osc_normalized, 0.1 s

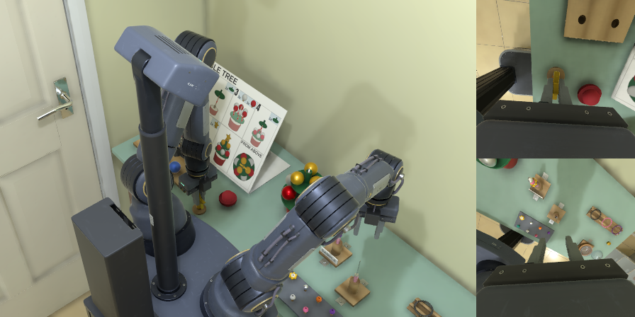R 395 -253 281, 0 0 -100, 60 -80 0, 40. L 265 261 50, 0 0 -100, 100 1 0, 10. Base. Camera -499 -785 1497, 47 54 -70, 76 -65 2

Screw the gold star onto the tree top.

[0.000, 0.000, 0.000, 0.000, 0.000, 0.000, 0.28, 0.004, -0.002, 0.082, 0.000, 0.000, 0.000, 1.00, 0.000, 0.000, 0.000]
